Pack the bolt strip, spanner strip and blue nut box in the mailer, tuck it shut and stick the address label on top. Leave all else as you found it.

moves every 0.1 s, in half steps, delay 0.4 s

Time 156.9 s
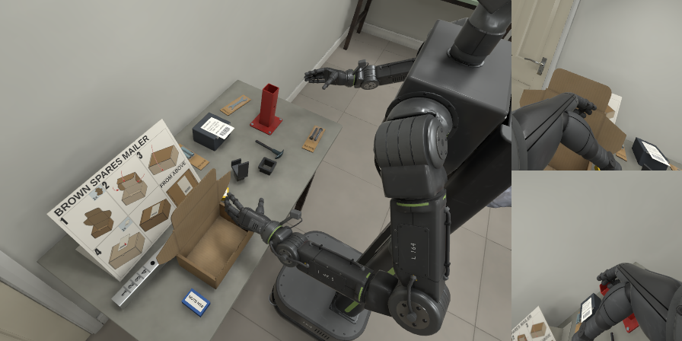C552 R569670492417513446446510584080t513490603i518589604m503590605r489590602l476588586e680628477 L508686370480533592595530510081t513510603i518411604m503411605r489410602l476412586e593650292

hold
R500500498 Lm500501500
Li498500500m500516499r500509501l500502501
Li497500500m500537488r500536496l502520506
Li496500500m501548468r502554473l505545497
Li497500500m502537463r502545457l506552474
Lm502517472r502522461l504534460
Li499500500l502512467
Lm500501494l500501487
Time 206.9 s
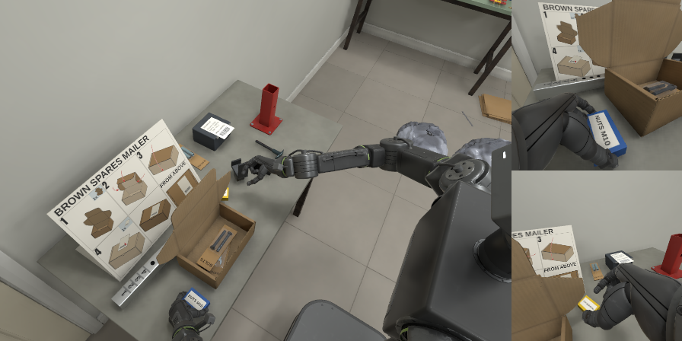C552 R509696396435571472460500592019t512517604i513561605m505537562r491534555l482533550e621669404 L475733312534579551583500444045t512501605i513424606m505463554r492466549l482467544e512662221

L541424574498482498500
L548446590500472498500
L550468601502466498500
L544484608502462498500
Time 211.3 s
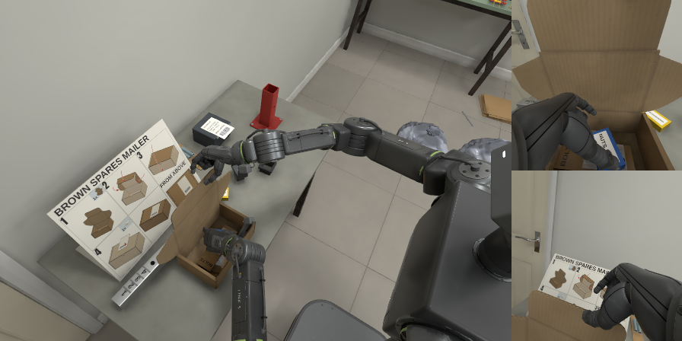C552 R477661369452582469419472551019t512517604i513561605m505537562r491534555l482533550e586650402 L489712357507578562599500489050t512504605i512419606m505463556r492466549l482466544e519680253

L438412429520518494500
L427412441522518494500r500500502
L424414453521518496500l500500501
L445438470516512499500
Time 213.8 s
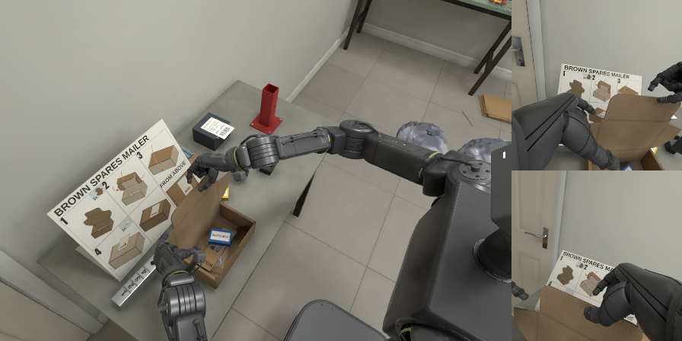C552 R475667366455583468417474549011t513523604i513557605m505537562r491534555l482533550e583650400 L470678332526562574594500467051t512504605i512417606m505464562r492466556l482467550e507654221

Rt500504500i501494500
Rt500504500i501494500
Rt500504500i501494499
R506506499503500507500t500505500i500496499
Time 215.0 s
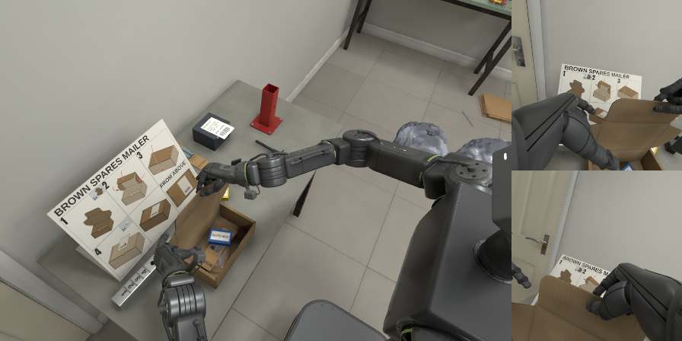C552 R479671365440577478424453544000t513531604i515542605m505537560r491534553l482533548e588659400 L470678332526562574594500466051t512504605i512417606m505464562r492466556l482467550e507654221

R525550487520500541500e557586437
R523556489520500541500m500500498r500501498l500500498e554586422
R523558491519500537500
R518562492520500533500
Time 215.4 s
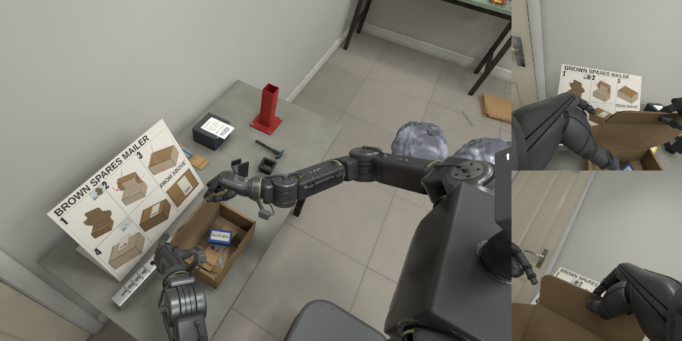C552 R484673361423563488437431536000t514533604i515543605m505537557r491535551l482534546e596671396 L470678332526562574594500466051t512504605i512417606m505464562r492466556l482467550e507654221

R513564495518502530500m500500498r500500498l500501499
R507556497513500523500
hold
R502514500503498505500
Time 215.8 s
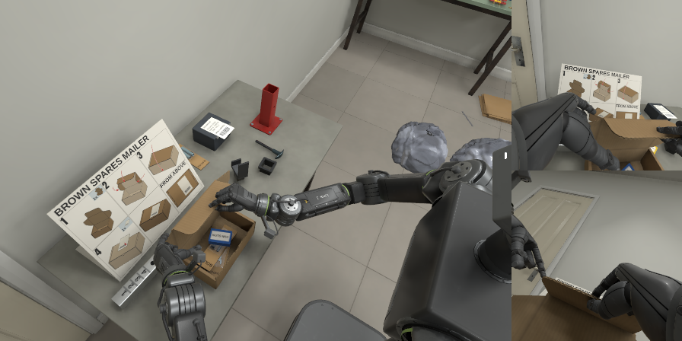C552 R487681360410544495456414526000t513533604i515543606m505537555r491536549l482534544e606685384 L470678332526562574594500466051t512504605i512417606m505464562r492466556l482467550e507654221

Rt504517493m500501499
hold
hold
R502504500t503509497i501491496 L486502491t500496500i500504500
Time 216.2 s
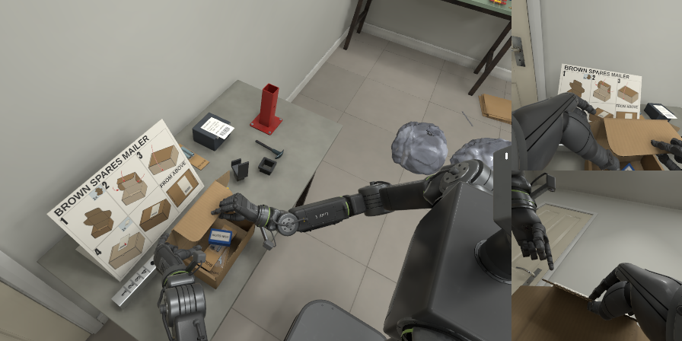C552 R488689359405532498468407519000t511532604i515543606m505537553r491536547l482535543e608690377 L470678332526562574594500467051t512504605i512417606m505464562r492466556l482467550e507654221

R506502499t500501500i500501500m500499501 L467504481498500500500t500490500i500510500
R521494490497500493500t500499500 L446510474498498500500t500490500i500510500
R536482483494500489500t500498500i500501500 L433516471498496500500t500491499i500509499
R555470481489498485500t500498500i500501500 L429534468502496500500t500491500i500510500
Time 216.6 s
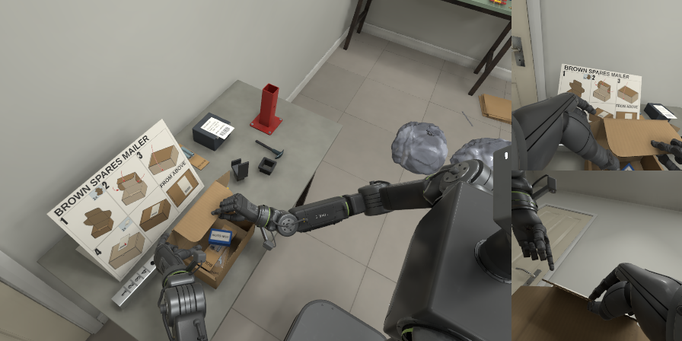C552 R488689359405531497469407519000t512532604i515543606m505538552r491536547l482535543e608690377 L470678332526562574594500466051t512504605i512418606m505464562r492466556l482467550e507654221

R570462488481496484500t500497500 L434550465t500491500i500511500
R584460520473492482500t501492500i499509499m500500503r500500502l500500501 L456542474t500491500i500505500
R586460555465488480500t501487500i498515498m500500505r500499503l500499504e576450594 L480522488t500498500i500504500
R573456587461492473500t501489500i497516497m500500505r500498506 L498506500500498502500t500498500
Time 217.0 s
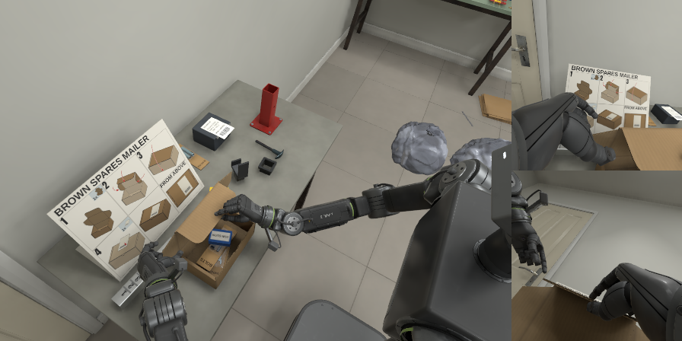C552 R492688357407536497464409521000t511530604i515547606m505537553r491536547l482535543e612691376 L459681327526562574595499467034t512493605i512430605m505464562r492466556l482467550e507652221

R553454607458498466500t500494500i498508499m500500505l500499502 Li500504500
R524456616457504460500i499501501m500500504r500500503l500500501 L502498500t501490498i501511498m500500499r500500498l500500499
R504466615458506456500m500500503r500500502l500500501 Lt500498500i500502500m500500501r499500500l500501500
R496486612456500458500m500500502r500500502 Li500498500l500500501
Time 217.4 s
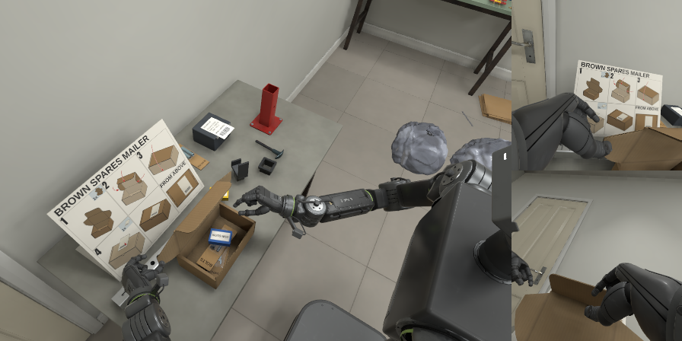C552 R506681361412546485452419534013t512521604i514557605m505537557r492535549l482534545e625690382 L452687323526561575595500468022t512485605i512437606m505464562r492466556l482467550e506653222

R496508605453494461500l500500501 Lm500500501r500500501l500500501
R490530594448492464500l500500501 Li500497500
R480544586448494466500r500500501l501500501e456400542
R457554577448504466500l501499502e422406530
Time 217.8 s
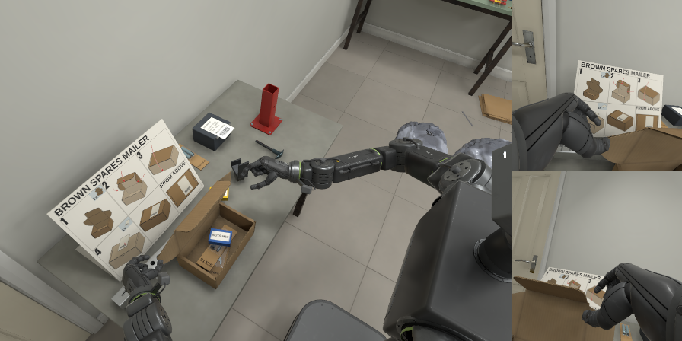C552 R510675381425560472436444553019t512517604i512562606m505537561r492534554l481534547e629669404 L452687323525562575595500469014t513480604i513444605m505464562r492466555l482468550e507653222

R442552569456512466500e400416517
R453534547473512476500
hold
hold
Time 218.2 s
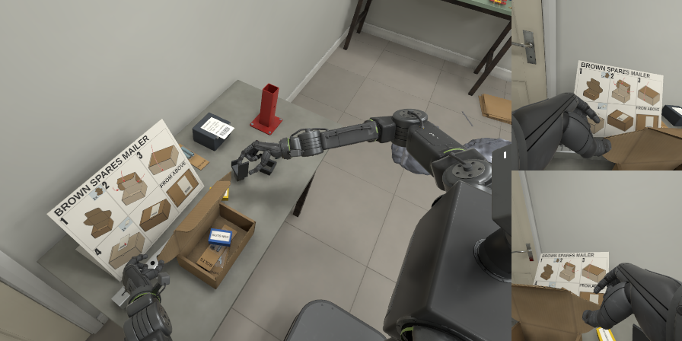C552 R507682397441563449424479561019t512517604i512562606m505537562r492534555l482533549e626650414 L452687323525562575595500469019t512483605i513439605m505464563r492466556l482467550e507653222

R502498498500502498500
R502498498
hold
hold
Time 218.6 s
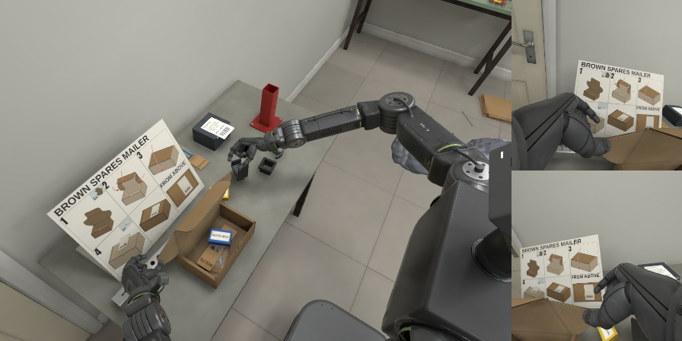C552 R500688405446561442426499568019t512517604i512562606m505537562r492534556l482533550e613639417 L451688323525562575595500469019t512483605i513439605m505464563r492466556l482467550e507653222

hold
R503498497
R503498495
hold
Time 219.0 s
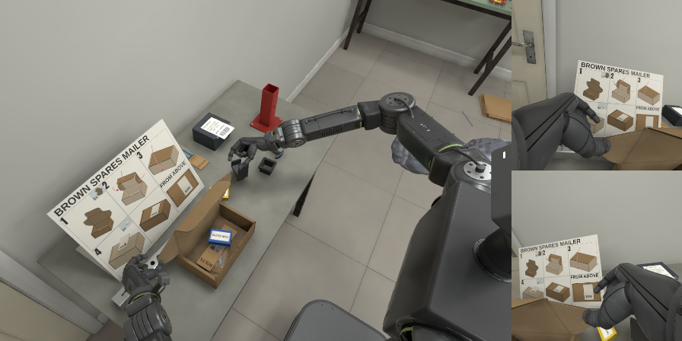C552 R500687405446561442427500568019t512517604i512562606m505537562r492534556l482533550e612639417 L452687323525562575595500469019t512483605i513439605m505464563r492466556l482467550e507653222

R501500496
hold
hold
hold
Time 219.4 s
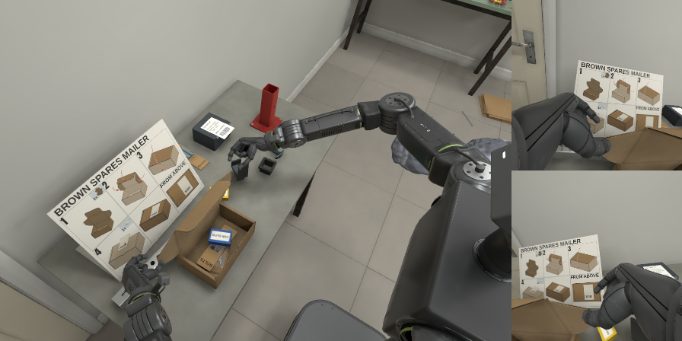C552 R500687404446562442427500568019t512517604i512562606m505537562r492534556l482533550e613639417 L452687323525562575595500469019t512483605i513439605m505464563r492466556l482467550e507653222

R497508487t500505500i500494500 L510508510t500493500i500505500
R491518477 L516518522
R484526472i500493500 L518526529t500493500e495512525
R480528471t500504500i500493500 L516528532t500495500i500505500
R480528471t501504500i501493500 L516526532t500495500i500505500
R479524473t500504500i501493500 L514526530t500495500i500505500
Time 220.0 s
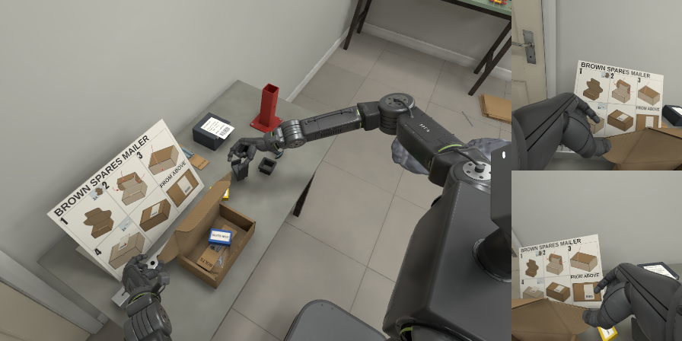C552 R499688404446562442427500568018t512518604i512561606m505537562r492534556l482533550e612640416 L452688324525562575595500469017t512482605i513440605m505464563r492466556l482467550e507653222

R485516483t500504500i501493500 L512516521t500494500i500505500
Rt500504500i501493500 Lt500494500i500505500
R501500496t500505500i501494499 L503500503t500494500i501505500
Rt500505500 Lt500494500i501506500
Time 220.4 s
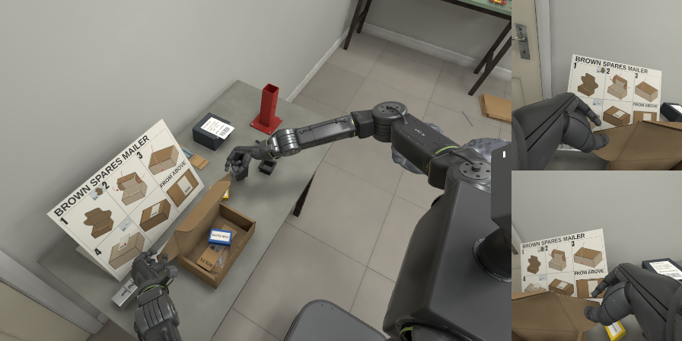C552 R496693399447562442427500568008t512524605i513552606m506537562r492534556l482533550e609646414 L455693329525562575595500468006t512474605i513446605m505464563r492466556l482467550e506656226

Rt500505500 Lt500498500i501505500
Rt500503499i500496499 Lt500495498i500504499
Rt501510496i502489496m500500499r500500498l500500499 Lt501488496i501510496m500500498r500500498l500500498
R503502497500502500500t502516493i503483492m500500497l500500498 L504502499500498500500t502481492i503515492m500500497l501500498
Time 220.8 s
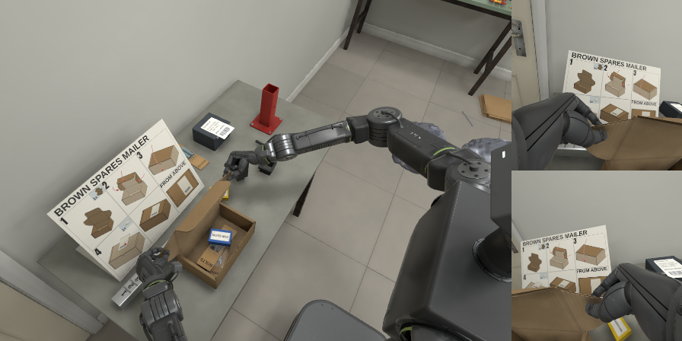C552 R494695397446562442427500568000t513528605i514544606m505537562r492534556l482533550e607649412 L456695332525562575595500469000t512468605i513452606m505464563r492466556l482467550e506658228

R505506495500506500500t502518493i503482491r500500497l501500498 L507506497500494500500t502480491i503517491r500500497
R511510488500516500500t502518493i502482491m500500497l501501498 L515510495500484500500t502480492i503518492m500500497l501500498
R518510481500528500500i503482491m500500497r500500498l501501498 L524510493500472500500m500500497r500500498
R523510476500538500500r500500498 L532510493500464500500r500500498l500500498
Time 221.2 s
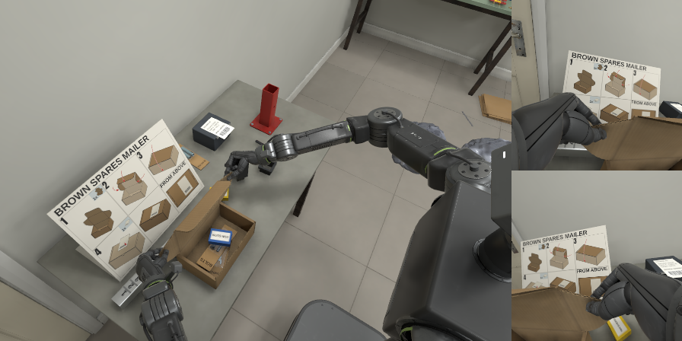C552 R494695397446562442427500568000t512530605i514542605m505537562r492534555l482533550e607649412 L456695332525562575595500469000t512466605i514454606m505464562r492466555l482467550e506658228

R523510470500542500500m500500497r500500498l500500498 L538510494500458500500t502483493m500500497r500500498l500500498
R520510463500540500500 L541510499500460500500
R520510455500536502500m500500498r500500498l500500498 L548512504500464500500t504484493m500500497r500500498l500500498e550562513
R516512446500530502500t505516494m500500498r500500498 L555512512500470498500
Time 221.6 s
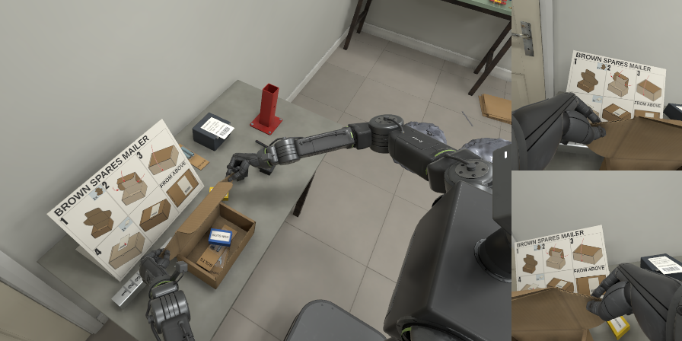C552 R496696395442562447433500574000t513531604i515541605m506537558r492534553l483533547e610656410 L458696331518562577597500477000t513463604i515454606m505464558r492466552l483467548e509662227

R511512439500528502500t504516494m500500498r500500498l500501498e488548461 L560514517502472498500t504484493m500499498r500500498l500499498
R503512437500528500500 L558514525502472498500
R499512440500530500500 L553514530500472500500
R498516444500526500500t499518492m500501499r500501499l500501499 L549518529500474500500t500482492m500499499r499499499l500499499
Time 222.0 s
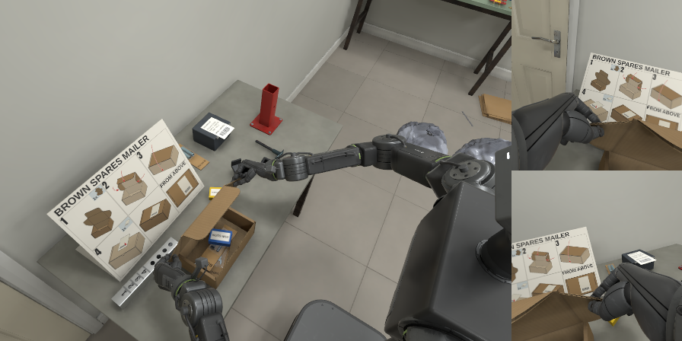C552 R500697391431562463453500588000t511533603i514542605m506537555r492534550l482533545e615668404 L464696330499562578600501501000t511461604i514452606m506464555r492466550l482467546e518673227

R504524446498518500500 L548524525500482500500
R510534453498510500500 L546534514500490498500
R519540461t495520492r500501499 L542542503
R525548471 L538550494t497480491i504524490r500499499l500499500e526510483
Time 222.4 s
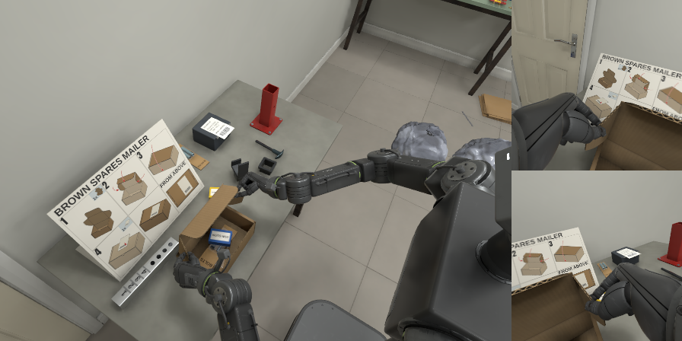C552 R502698382425562476470499595000t515530605i514542605m506537553r492534549l482534543e612676397 L473698332485561577598500519000t514463605i514451607m506463553r492466549l482466544e526683232

R525552479498496500500 L531554490
R524554485498494500500 L523554487501506496500
R521552490498492500500e523504499 L519552488500508498500
R516548493e520502502 L515550489498508498500
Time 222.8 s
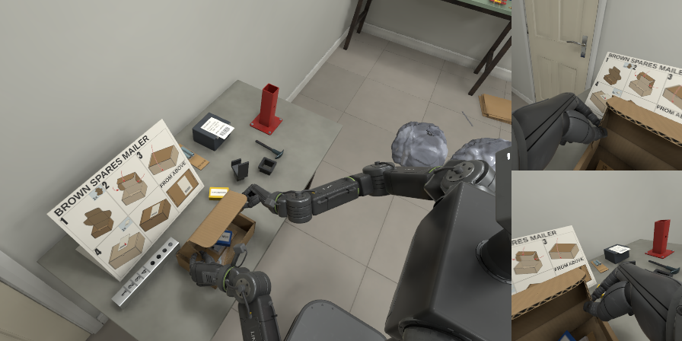C552 R504702375423561485480499598001t516528605i514544606m506538553r492535548l482535543e611682390 L480702333476561575596501529000t515465605i513449607m506462553r491465548l482465543e534689236

R513546497498494500500t496522492r499501500e516500501 L510548492498508498500
R511536498498494500500e512502501 L508538493
R507522497 Li503523491r500499500
hold
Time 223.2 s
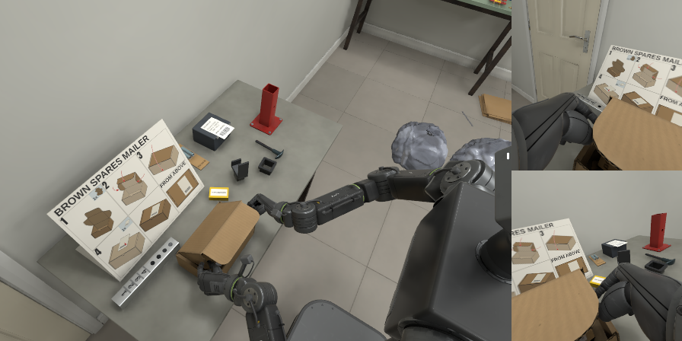C552 R509711373423561484479499598001t514527605i514544606m506538553r492535547l482535543e616685388 L484711330477561576596501529000t512467605i514449607m506462553r491465547l482465543e538690232

hold
hold
Rt499517494i503485494 Lt500482494i503517494
Rt499506498i501495498 Lt500494498i501506498
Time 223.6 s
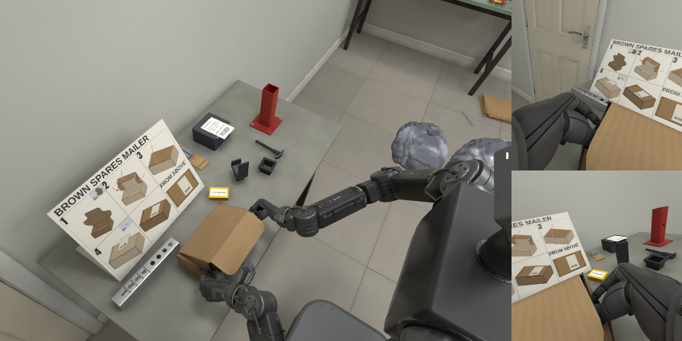C552 R511717373423561482477500597001t511526605i514543606m506538553r491536547l482535542e619685388 L485717329478561576596501527000t511468605i514450607m506462553r491464547l482465543e540690230

Rt500499500i500501500 Lt500501500i500499500
Rt500499500
Rt500499500i500502500 Lt500501500i500498500
Rt500498500i500502500 L502500500500502498500t500501500i500498500
Rt500496499i499507499m500500501r500499501l500499501 Lt500505499i499495499m500500501r500501501l500501501
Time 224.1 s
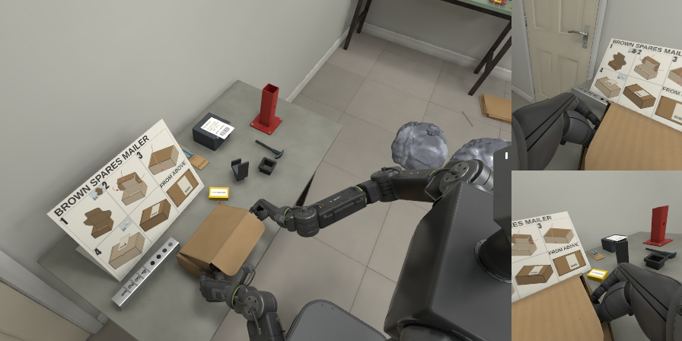C552 R511717373423561482477500597002t511526605i514543606m506538553r491536547l482535542e619685388 L485717329479561576596501526000t510468606i513449607m506462553r492464547l482465543e540690230

Rt501492499i499515499m500500502r500500503 Lt501511498i499491498m500499503r500500503
Rt501489499i499521498m500499506r500500504l500499503 Lt502514499i500485498m500501504r500502505l500501503
Rt501486500i500524498m500497505r500499503 Lt502516499i500480497m500502507r500501503l501502505
Rt501491500i500512500m500499506r500498504l501499505 Lt501516500i500479498m500501505r500502503
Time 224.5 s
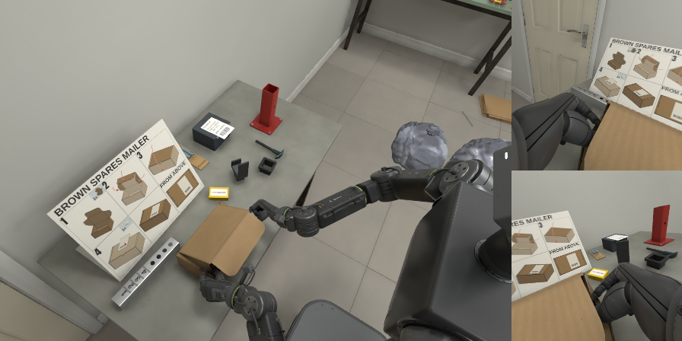C552 R511718372423561481476500597006t511523606i514546606m506538553r491536547l482535542e619685388 L485717329480562576597500526003t511471606i513447607m506462553r492464547l482465543e540690230

Rt500497500i500503501m500500505 Lt500517500i500485500m500500505r500501503l500500502
Rr500499504 Lt500512500i500494502m500500503l500500501
Ri500497501r500500502 Li500500502l500500502
Rt500501500l500500501 Lr500500502l500500501
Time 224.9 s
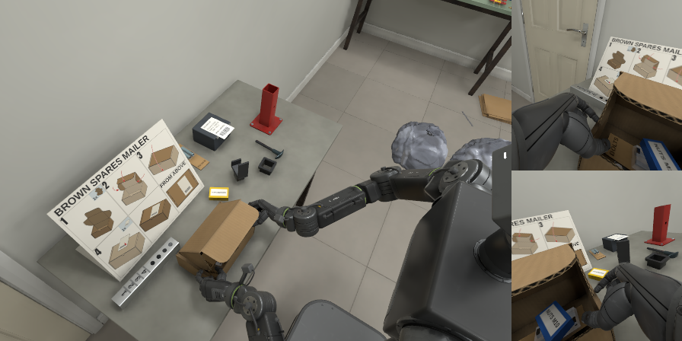C552 R511718372423561480475500597026t512513605i513566604m506536558r491535551l482534545e619685388 L485718329480562576597500525023t512484605i513433605m506463557r492466551l482466546e540690229

Rr500500501l500500501 Ll500500501
hold
R502498498
R502496498 L502498498
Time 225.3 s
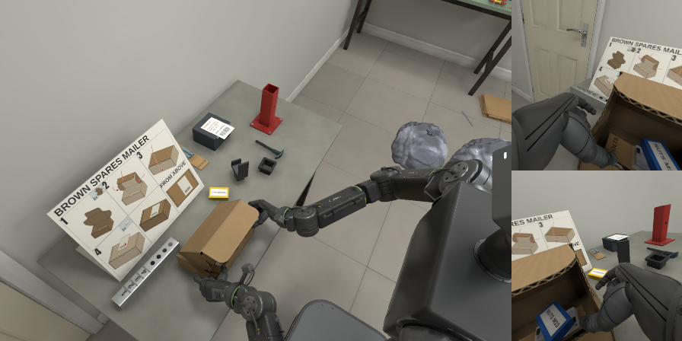C552 R511718372423561480475500597031t512510605i513569605m506536562r491534555l482533549e619685388 L485717329480562576597500525046t512500605i512419605m506463562r492467554l482467549e540690229

L505496497
R507496497 L510496492
R524496493 L523494478
R541492488 L532492464
R556488498 L525486448
R559482511500498500500 L507482440500504502500e495466438
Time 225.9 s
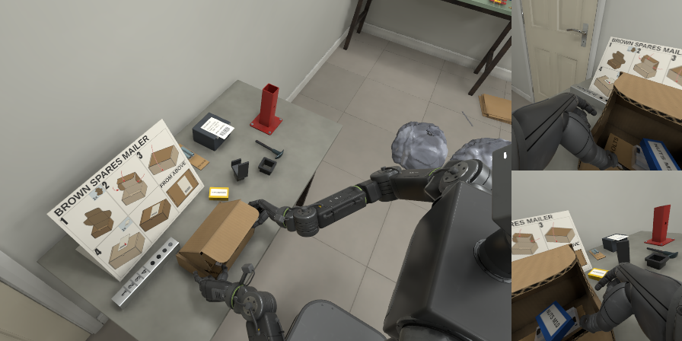C552 R511717372423561480476500597030t512510605i513568605m506536562r491534556l482533550e619685388 L486717329480562576597500525046t513500604i512421606m506463562r492467556l482467550e540690229

R552464525500486498500 L476480450494520507500e462448439
R538442533501472496500 L452484467489536514500e436432447
R517418524503456495500 L441488489486548519500e421430467
R500402510504448493500 L440492503483552521500
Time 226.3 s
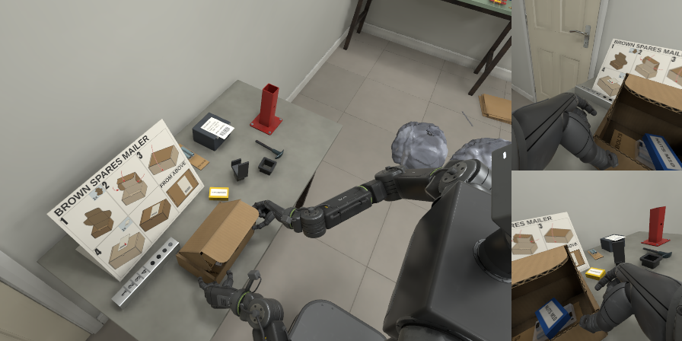C552 R517716371423561481476500597030t512510605i513568605m506536562r491534556l482533550e624684389 L490716323480562576597500525046t513500604i512421606m506463562r492467556l482467550e543689223

R483390492509446488500e479404571 L444496513481554522500
R472384480512450482500e452412559 L445498519480554524500
R458388466519454479500e423424545 L448500524480556524500
R444396455521456480500 L447504529482556525500
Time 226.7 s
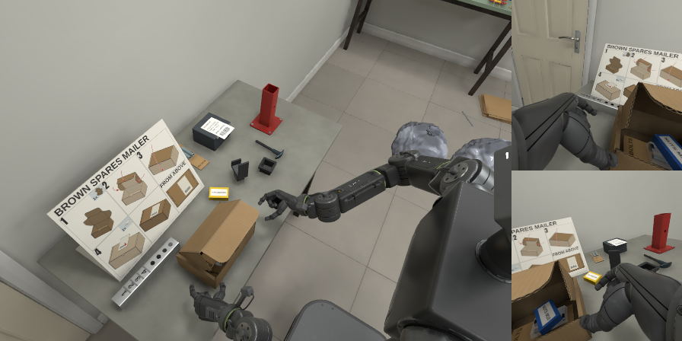C552 R524707375428563470462500592030t512510605i513568605m506536562r491534556l482533550e632674400 L484713317490565575599508507046t513500604i512421606m506463562r492467556l482467550e534678214

R431412442526458483500 L448506534482554525500
R421432432530460486500 L449510536482554525500
R412460426531466490500 L449512536482554525500
R406482424529472490500e364480458 L448514534480554524500
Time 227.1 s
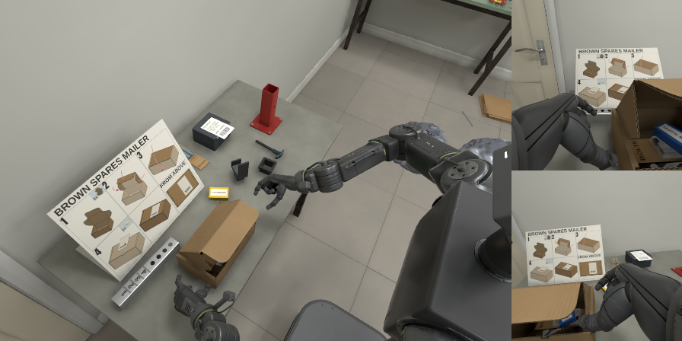C552 R520688372446572456436499577029t512510605i513568605m506536562r491534556l482533550e625659411 L474714320504573568594521472046t513500604i512421606m506463562r492467556l482467550e520668215

R399492427528482486500e359476443 L450516534480552526500
R402492434525492481500e363468432 L457518538480548524500
R432492455517498485500 L482520543486536517500
L506518546490524510500
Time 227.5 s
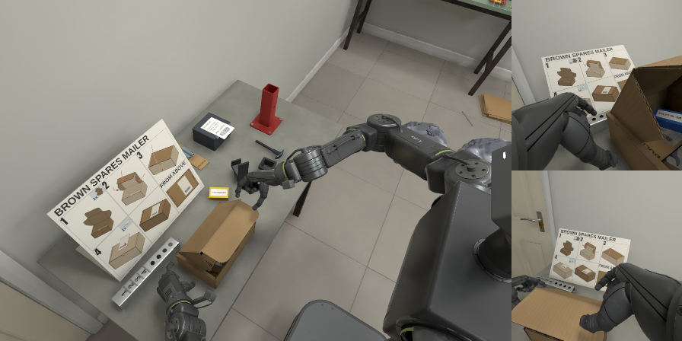C552 R507676361464584458419494558029t512510605i513568605m506536562r491534556l482533550e603653410 L465717326514581557575529440046t513500604i512421606m506463562r492467556l482467550e505654227

L520512533
L515504517497504503500
R504498501
hold
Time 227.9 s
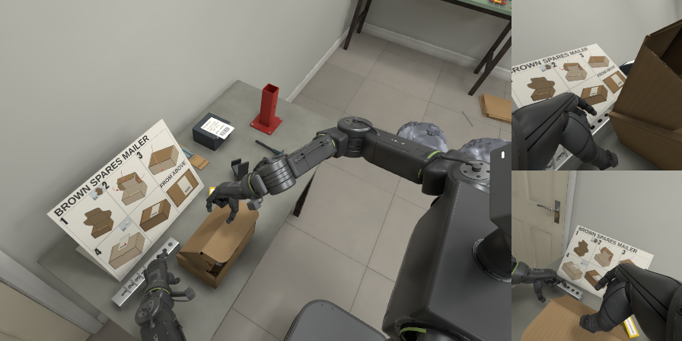C552 R490675350477592469414495550029t512510605i513568605m506536562r491534556l482533550e580648399 L457721333517588543549530418046t513500604i512421606m506463562r492467556l482467550e497645247

hold
hold
L504498501
R503498505
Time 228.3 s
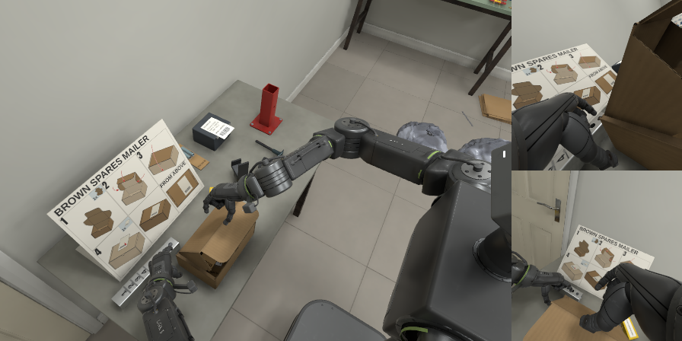C552 R490675349477593470414495550029t512510605i513568605m506536562r491534556l482533550e579647398 L459722337517590540544530415046t513500604i512421606m506463562r492467556l482467550e497646252

hold
hold
hold
hold
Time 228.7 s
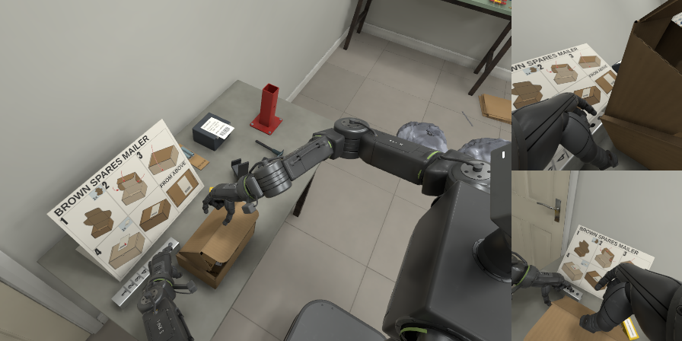C552 R489675349477593470414495550029t512510605i513568605m506536562r491534556l482533550e578648398 L459723337517590540544530415046t513500604i512421606m506463562r492467556l482467550e497646252

R504518482502502502500 L512506503
R505536466 L519514506
R504548454501500504500 L525518509
R504550452503500505500 L525516507
R505550458503500507500 L522510503
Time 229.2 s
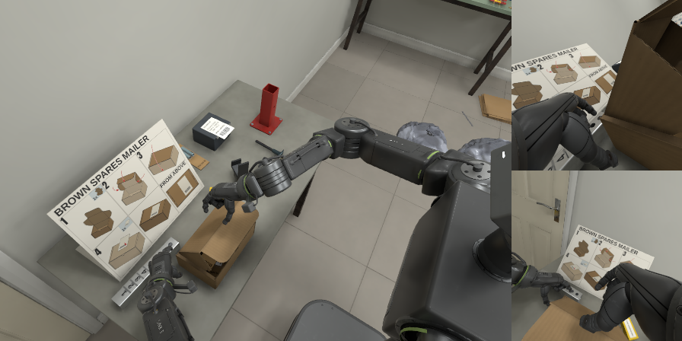C552 R489675350477593470414495551029t512510605i513568605m506536562r491534556l482533550e579647398 L459723337517590540544530415046t513500604i512421606m506463562r492467556l482467550e497646252

R507548469506500510500 L518506500
R510544482511500517500e508530490 L513502499
R513540488515500526500e516532493
R511534494520500533500
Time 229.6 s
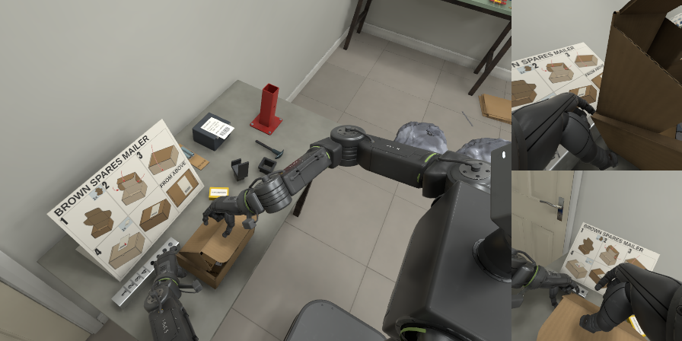C552 R489683343475592471414492551029t512510605i513568605m506536562r491534556l482533550e577653394 L462726338517590540544530415046t513500604i512421606m506463562r492467556l482467550e498648252

R509530496521500535500 Lm499500500
R506526499521500537500
R502524500521500537500
R500524502523500538500e517534485
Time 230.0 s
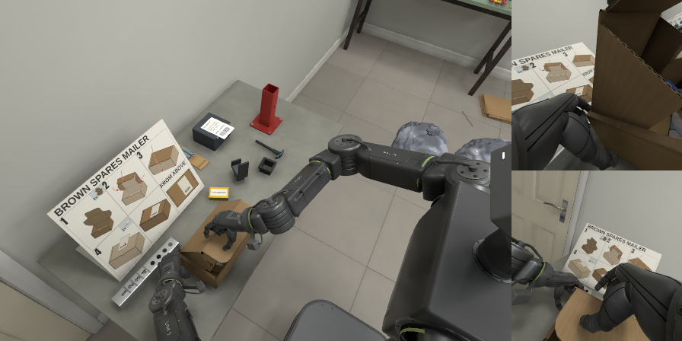C552 R490691339466591477416481550029t512510605i513568605m506536562r491534556l482533550e578658392 L464727338517590540544530415046t513500604i512421606m506463562r492467556l482467550e498649251

R499524504523500538500e514532483 L504498501m500501500
R497524505523500538500e512530480
R494526507523500538500e511530478
R497530503521500535500 Lm500501499
